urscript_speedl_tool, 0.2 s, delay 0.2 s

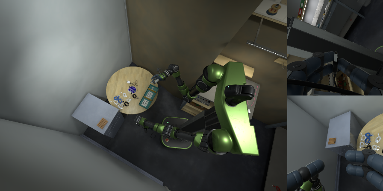R 85 1189 601, -81 57 -13, 24 53 81, 30, tips 0 -24 129, 12 23 131, -12 23 131. L 156 1525 209, 95 23 -23, -29 92 -27, 1, tips 0 11 144, 12 -7 146, -12 -8 146. Base. Camera 1984, 1 93 36, 100 -1 0

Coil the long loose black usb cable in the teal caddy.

speedl(in_tool([-0.001, -0.002, 0.000, 0.00, 0.00, 0.00]), a=5) # right
rq_move(194) # right
set_thumb([0.000, 0.000, 0.000]) # right
set_index([0.000, 0.000, 0.000]) # right
set_middle([0.000, 0.000, 0.000]) # right
speedl(in_tool([-0.064, -0.089, -0.021, 0.82, -1.73, 0.31]), a=5) # left
rq_move(255) # left
set_thumb([0.000, 0.000, 0.000]) # left
set_index([0.000, 0.000, 0.000]) # left
set_middle([0.000, 0.000, 0.000]) # left
set_base([0.000, 0.000, 0.00])
